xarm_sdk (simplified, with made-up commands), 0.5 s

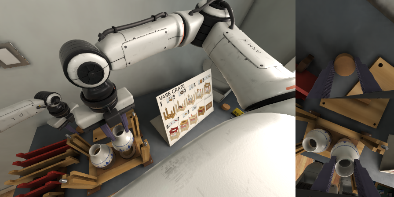R 320 -28 240, 0 0 -100, 11 -99 0, 40. L 571 170 27, 0 0 -100, 62 -78 0, 46. Base. Head -30 47. Camera 138 -40 578, 59 -34 -73, -50 -87 0
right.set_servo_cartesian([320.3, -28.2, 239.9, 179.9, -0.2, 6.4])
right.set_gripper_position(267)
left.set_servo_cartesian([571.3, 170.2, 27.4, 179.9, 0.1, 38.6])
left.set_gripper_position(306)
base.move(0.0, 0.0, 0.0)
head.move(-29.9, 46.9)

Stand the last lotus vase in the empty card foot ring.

right.set_servo_cartesian([319.0, -28.0, 206.8, 180.0, 0.1, 6.9])
right.set_gripper_position(208)
left.set_servo_cartesian([571.6, 170.4, 26.8, 179.9, 0.1, 38.6])
left.set_gripper_position(238)
